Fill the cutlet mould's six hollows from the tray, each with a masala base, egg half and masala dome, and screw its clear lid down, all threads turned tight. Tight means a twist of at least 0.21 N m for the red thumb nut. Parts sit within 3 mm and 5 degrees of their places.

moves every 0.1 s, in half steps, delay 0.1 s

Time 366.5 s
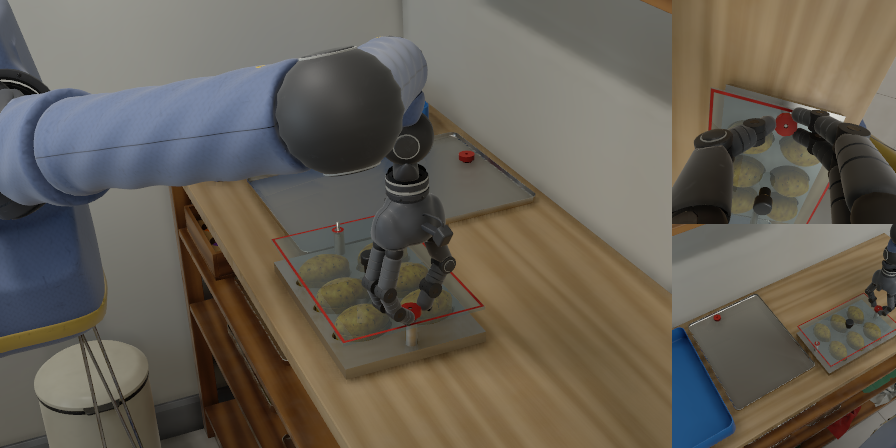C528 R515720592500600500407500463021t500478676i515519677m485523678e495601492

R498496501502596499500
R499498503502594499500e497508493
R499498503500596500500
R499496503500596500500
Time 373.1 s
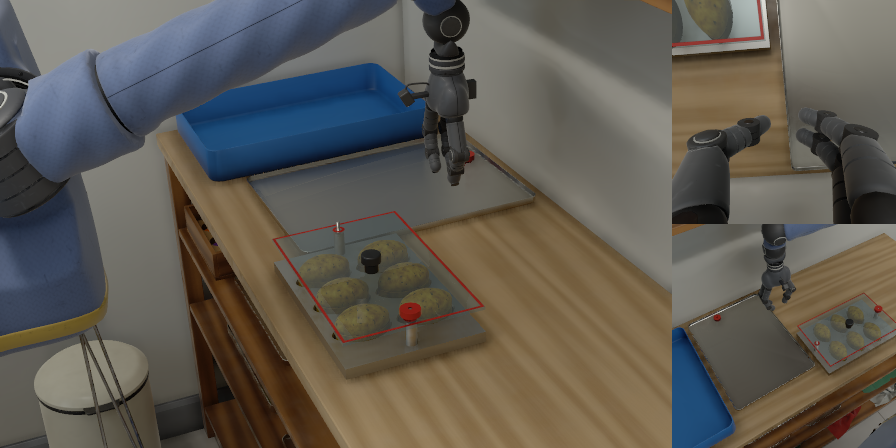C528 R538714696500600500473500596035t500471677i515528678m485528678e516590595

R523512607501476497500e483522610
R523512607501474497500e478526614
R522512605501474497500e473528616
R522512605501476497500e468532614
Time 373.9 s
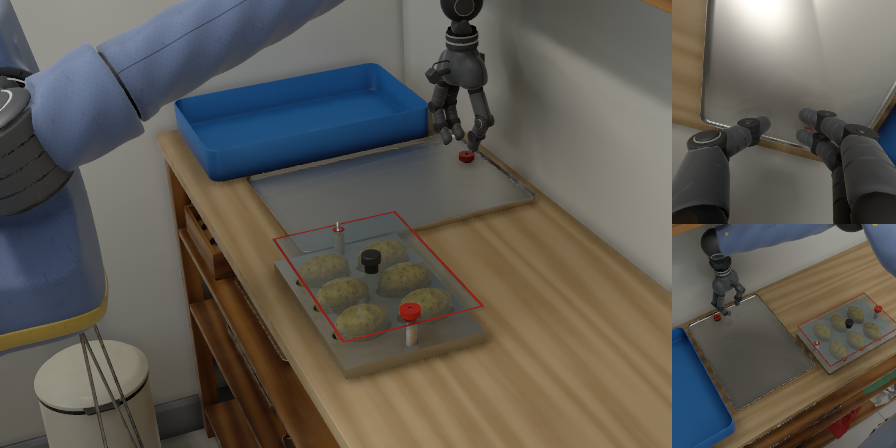C528 R548720740499600500441500581035t500471677i515528678m485528678e503600640

R517516571501484497500e458570590
R511516549501490497500e468566566
R506512526501494497500e481548540
R501506508
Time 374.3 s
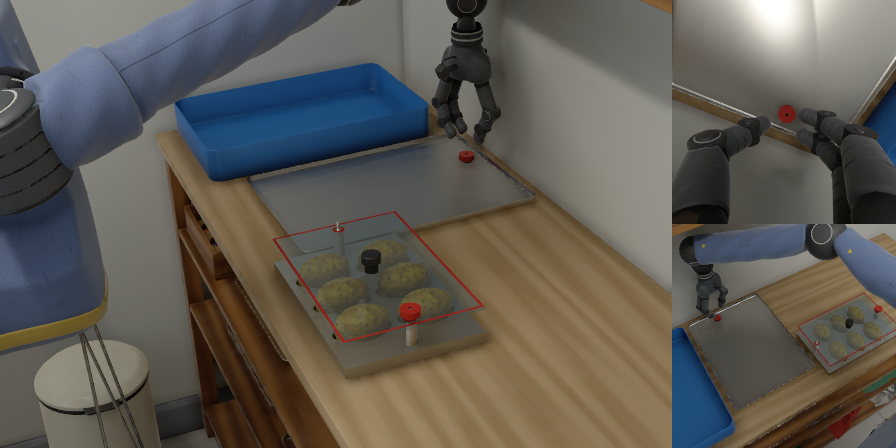C528 R551724755499600500432500574035t500471677i515528678m485528678e493614661

R500500500
R499500498
hold
hold
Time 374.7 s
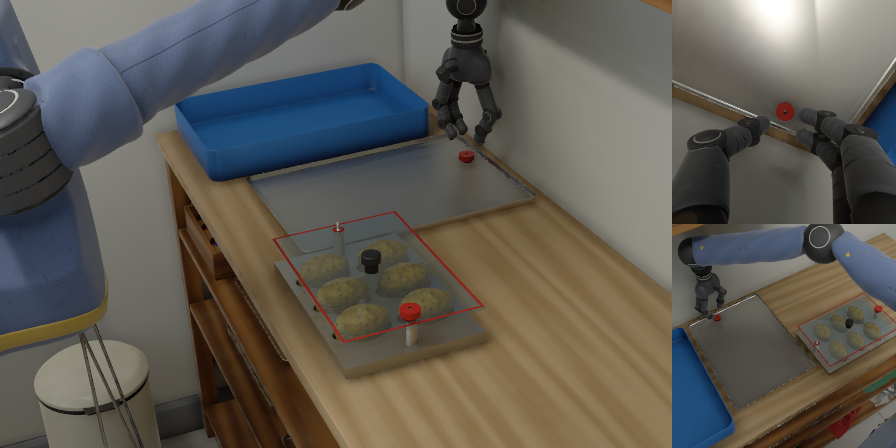C528 R551725755500600500432500574035t500471677i515528678m485528678e493615661

hold
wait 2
R498498494
hold
hold
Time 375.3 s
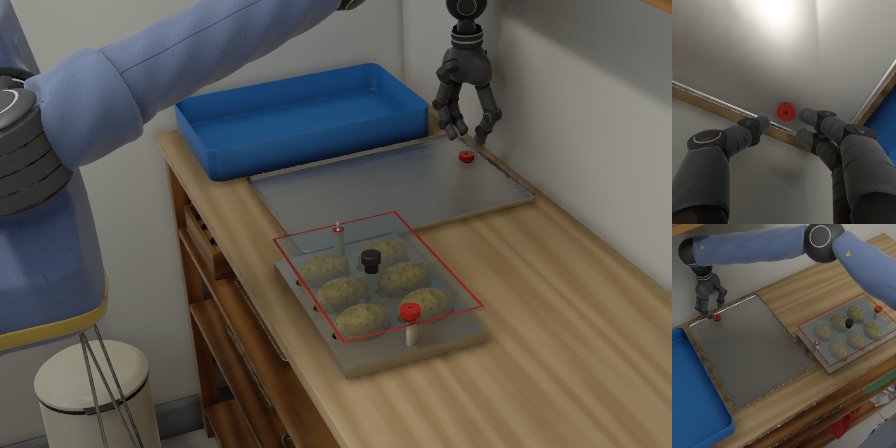C528 R551725754500600500432500574035t500471677i515528678m485528678e494615660

hold
R496504500
R493512498
R491524495
R491530495
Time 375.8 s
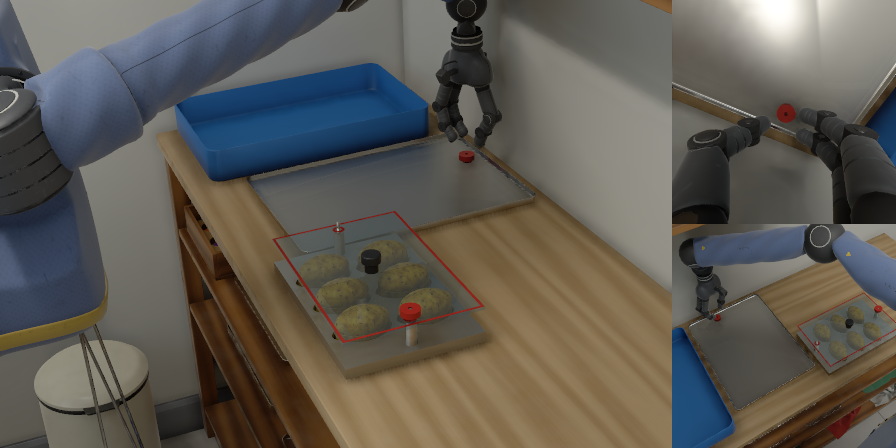C528 R551727754500600500432500574035t500471677i515528678m485528678e494616660

R492530497
R496522500
R497516499
R497512499
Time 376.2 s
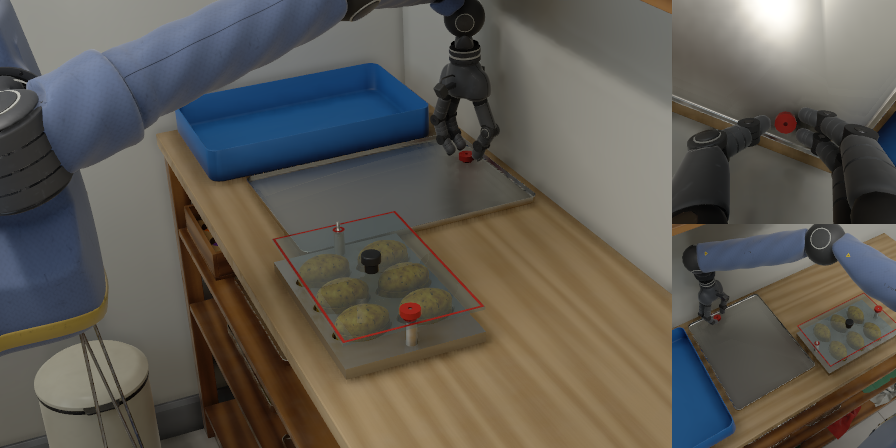C528 R550733754500600500432500574035t500471677i515528678m485528678e495619659

R497506499
R497500499
hold
hold
Rt500505500i500495500m500495500
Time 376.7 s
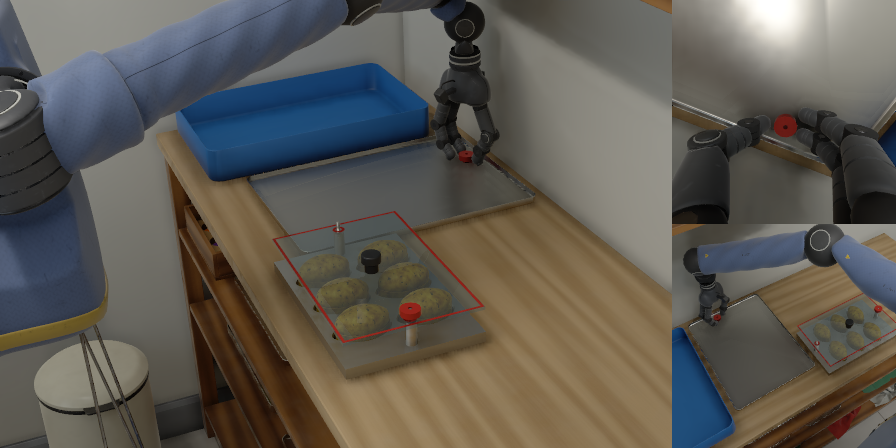C528 R550735754500600500432500574035t500471677i515528678m485528678e496620659

hold
Rt500505500i500495500m500495500
Rt500505500i500495500m500495500
Rt500501500i500495500m500499500
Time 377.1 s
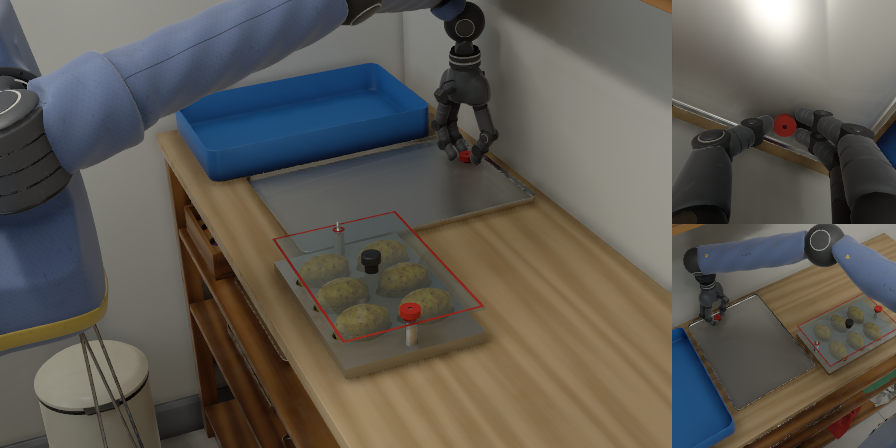C528 R550735754500600500432500574026t500475677i515523678m485524679e496620659

Ri500495500
Rt500499499i500495500m500500499
Ri500495500
Ri500495500
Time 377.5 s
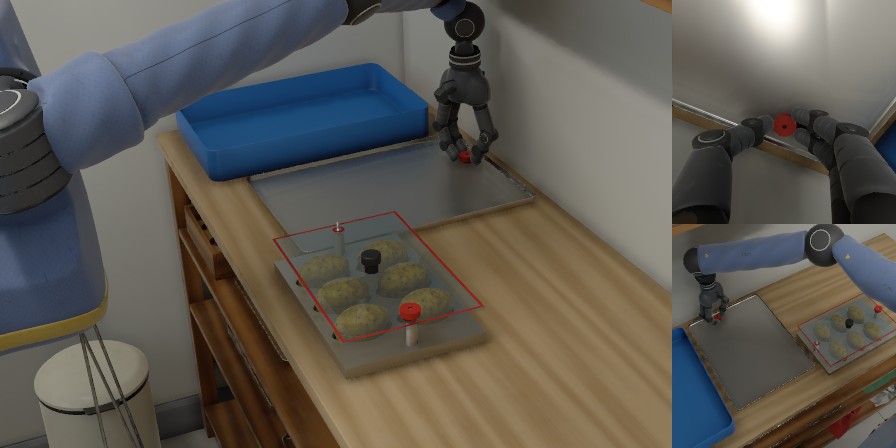C528 R550735754500600500432500574024t500474677i515518678m485524678e496620659

Rt500505499i500498499m500497499
Rt500511497i500495497m500493498
Rt500512497i500494497m500492498
R497492499t500509497m500493498
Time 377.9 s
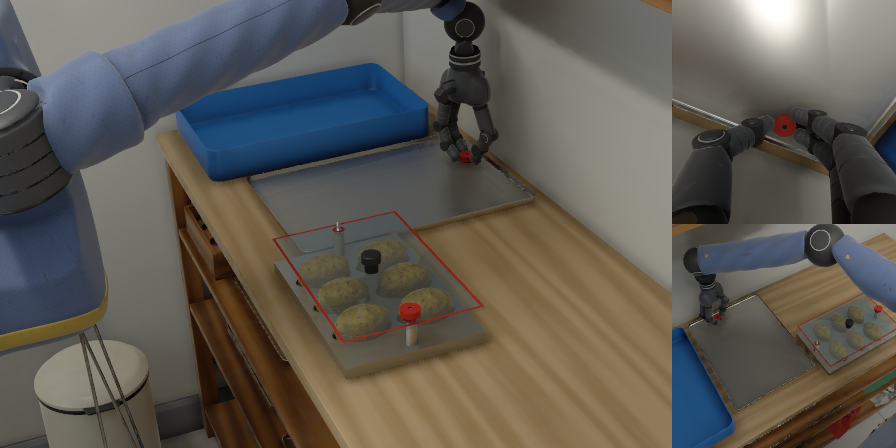C528 R550735754500600500432500574021t500477676i515517678m485523678e496620659

R497482499t500509497i500492497m500492498
R496464495t500511496i500491497m500490497
R493444492500496500500
R487440484500488500500
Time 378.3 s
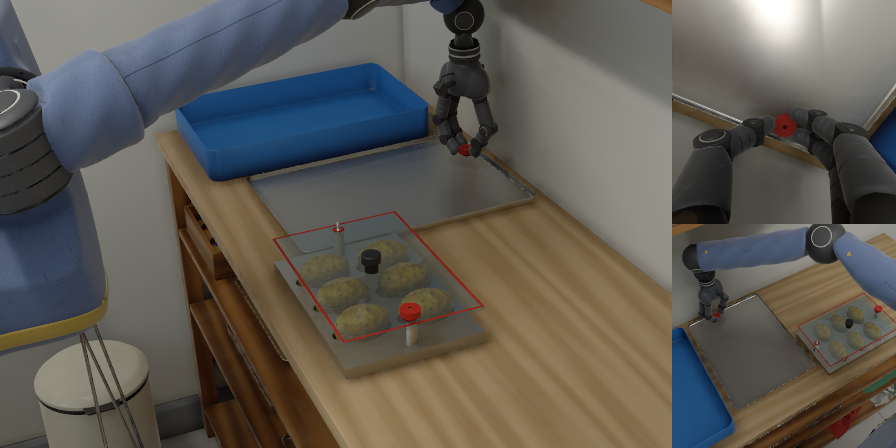C528 R550728753500600500431500573020t500477676i515517678m485522678e496615658

R481452473500476500500
R476470467498466501500
R475482465498464501500t500512496i500490497m500490497
R474490467500464500500t500514495i500489496m500488496e511466468
